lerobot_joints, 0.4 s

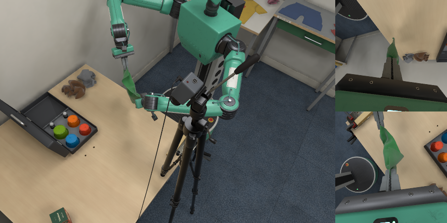R joints 104 36 -95 99 -73 70 -16, 602 -73 358, 8 36 -93, 98 -21 0, 3. L joints 87 40 -93 86 -52 68 -70, 624 105 256, -20 -64 -74, 96 -29 -1, 2. Torso joints 620. Base. Camera 1176 810 1418, -44 -39 -81, -76 64 11
{"right_j1.pos": 104.2, "right_j2.pos": 36.0, "right_j3.pos": -95.1, "right_j4.pos": 99.4, "right_j5.pos": -72.6, "right_j6.pos": 70.4, "right_j7.pos": -15.7, "right_grip.pos": 2, "left_j1.pos": 87.2, "left_j2.pos": 39.7, "left_j3.pos": -92.6, "left_j4.pos": 85.7, "left_j5.pos": -52.3, "left_j6.pos": 67.5, "left_j7.pos": -70.5, "left_grip.pos": 2, "t1.pos": 620.3, "forward.pos": 0.0, "left.pos": 0.0, "turn_left.pos": 0.0}

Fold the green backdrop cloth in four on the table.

{"right_j1.pos": 98.0, "right_j2.pos": 42.0, "right_j3.pos": -94.1, "right_j4.pos": 102.7, "right_j5.pos": -72.5, "right_j6.pos": 60.6, "right_j7.pos": -22.1, "right_grip.pos": 5, "left_j1.pos": 97.3, "left_j2.pos": 38.3, "left_j3.pos": -97.2, "left_j4.pos": 87.8, "left_j5.pos": -60.7, "left_j6.pos": 72.7, "left_j7.pos": -59.0, "left_grip.pos": 1, "t1.pos": 621.0, "forward.pos": 0.1, "left.pos": -0.1, "turn_left.pos": 0.0}
